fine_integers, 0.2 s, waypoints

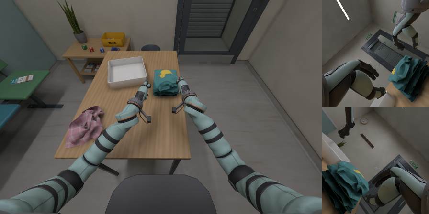R 589 -94 935, 69 7 -72, 70 17 69, 31, tips 13 18 104, 18 61 106, 3 61 105. L 549 68 947, 75 -14 -64, -60 26 -76, 30, tips 13 -18 104, 18 -61 105, 4 -61 105. Base. Head 0 48. Camera 120 1 1389, 59 0 -80, 0 -100 0
58885,-9412,93545,15856,19422,7216,3069,1292,1767,10441,1765,6093,10562,326,6098,10513,54925,6797,94723,-14016,19623,-8126,3041,1253,-1801,10428,1778,-6082,10498,364,-6121,10479,0,0,0,14,8362

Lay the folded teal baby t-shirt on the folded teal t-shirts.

60265,-8421,93054,16257,19370,6926,3076,1282,1795,10437,1786,6156,10495,327,6059,10469,54941,6760,94712,-14012,19628,-8123,3060,1264,-1726,10435,1781,-6062,10495,359,-6150,10454,21,-17,1,22,8362
